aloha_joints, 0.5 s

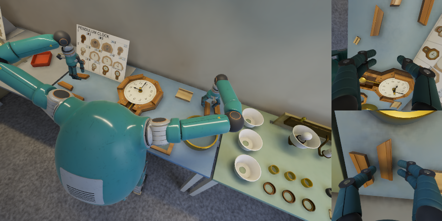R joints 74 94 -56 90 97 -82 -78, 488 -482 61, -1 0 -100, -6 100 0, 47, tips 0 -32 146, 12 32 147, -12 32 147. L joints 88 111 -46 128 -66 93 52, 355 350 204, 1 1 -100, 99 13 1, 47, tips 0 32 145, 12 -31 147, -12 -31 147. Torso joints 406. Base. Camera -227 -301 907, 56 9 -82, 26 -96 7
[1.539, 1.934, -0.798, 2.231, -1.143, 1.632, 0.914, 0.37, 0.000, 0.032, 0.145, 0.012, -0.031, 0.147, -0.012, -0.031, 0.147, 1.296, 1.641, -0.975, 1.570, 1.698, -1.432, -1.354, 0.37, 0.000, -0.032, 0.146, 0.012, 0.032, 0.147, -0.012, 0.032, 0.147, 0.406, 0.000, 0.000, 0.000]

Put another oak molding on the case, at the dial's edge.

[1.538, 1.935, -0.798, 2.231, -1.143, 1.631, 0.913, 0.38, 0.000, 0.033, 0.145, 0.012, -0.032, 0.147, -0.012, -0.032, 0.147, 1.268, 1.616, -0.983, 1.549, 1.681, -1.397, -1.390, 0.38, 0.000, -0.033, 0.146, 0.012, 0.032, 0.147, -0.012, 0.033, 0.147, 0.406, 0.000, 0.000, 0.000]
